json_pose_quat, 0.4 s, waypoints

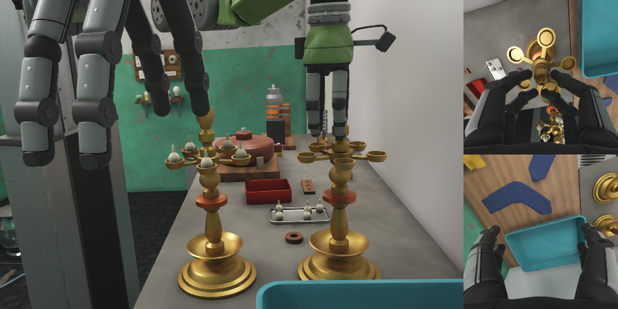R 385 -513 342, 0 0 -100, 0 100 0, 126, tips 18 -74 147, 18 74 147, -18 74 147, -18 -74 147. L 481 -125 253, 0 0 -100, 0 -100 0, 28, tips 19 23 147, 18 -21 146, -18 -11 146, -18 8 147. Base. Camera 540 -766 391, -31 91 -27, 95 31 -6
{"right": {"position": [0.385, -0.513, 0.342], "rotation": [0.000, 0.000, 1.000, -0.001], "gripper": 0.126, "thumb": [0.018, -0.074, 0.147], "index": [0.018, 0.074, 0.147], "middle": [-0.018, 0.074, 0.147], "ring": [-0.018, -0.074, 0.147]}, "left": {"position": [0.481, -0.125, 0.253], "rotation": [0.001, -1.000, 0.000, 0.000], "gripper": 0.028, "thumb": [0.019, 0.023, 0.147], "index": [0.018, -0.021, 0.146], "middle": [-0.018, -0.011, 0.146], "ring": [-0.018, 0.008, 0.147]}, "base": [0.000, 0.000, 0.000]}

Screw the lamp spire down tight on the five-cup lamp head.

{"left": {"position": [0.488, -0.138, 0.252], "rotation": [0.000, -0.907, -0.421, -0.001], "gripper": 0.035, "thumb": [0.019, 0.025, 0.147], "index": [0.018, -0.025, 0.146], "middle": [-0.018, -0.024, 0.146], "ring": [-0.018, 0.025, 0.147]}}
